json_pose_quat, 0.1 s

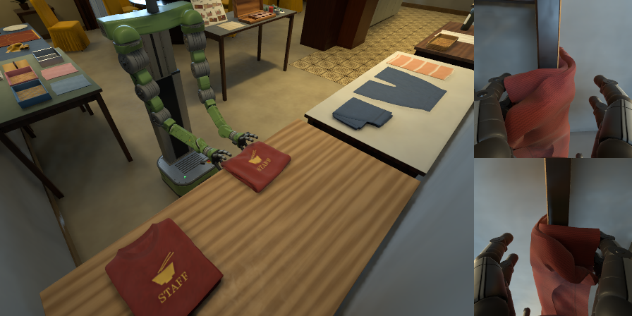R 685 -109 793, 100 0 6, 6 0 -100, 118, tips 19 -67 148, 18 67 149, -18 67 148, -18 -66 148. L 690 91 793, 100 0 7, -7 0 100, 120, tips 19 68 147, 18 -68 147, -18 -68 148, -18 68 148. Base. Camera 1327 -640 1694, -51 48 -71, 70 72 -2
{"right": {"position": [0.685, -0.109, 0.793], "rotation": [0.515, -0.484, 0.483, -0.516], "gripper": 0.118, "thumb": [0.019, -0.067, 0.148], "index": [0.018, 0.067, 0.149], "middle": [-0.018, 0.067, 0.148], "ring": [-0.018, -0.066, 0.148]}, "left": {"position": [0.690, 0.091, 0.793], "rotation": [0.518, 0.483, 0.482, 0.516], "gripper": 0.120, "thumb": [0.019, 0.068, 0.147], "index": [0.018, -0.068, 0.147], "middle": [-0.018, -0.068, 0.148], "ring": [-0.018, 0.068, 0.148]}, "base": [0.000, 0.000, 0.000]}

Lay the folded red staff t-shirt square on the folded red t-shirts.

{"right": {"position": [0.680, -0.108, 0.798], "gripper": 0.106, "thumb": [0.019, -0.060, 0.149], "index": [0.018, 0.055, 0.151], "middle": [-0.018, 0.055, 0.150], "ring": [-0.018, -0.054, 0.150]}, "left": {"position": [0.687, 0.091, 0.798], "gripper": 0.099, "thumb": [0.019, 0.057, 0.149], "index": [0.018, -0.050, 0.150], "middle": [-0.018, -0.050, 0.151], "ring": [-0.018, 0.050, 0.151]}}
